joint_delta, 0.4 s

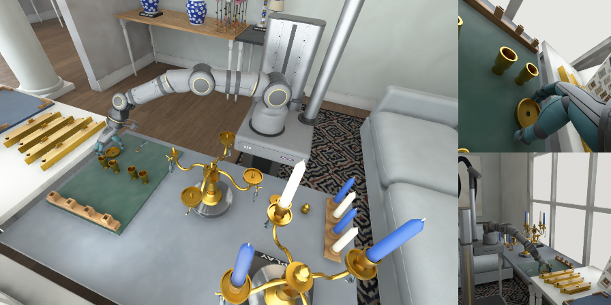R joints 70 77 0 39 37 40 -63, 348 -564 15, 0 0 -100, 87 -50 0, 66, tips 13 0 104, 20 78 106, 6 79 105. Torso joints 526. Base. Camera 791 60 656, -69 -20 -70, -34 94 7

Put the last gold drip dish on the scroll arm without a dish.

R500505501496500498499490t500506500i500497500m500495500 B500500500
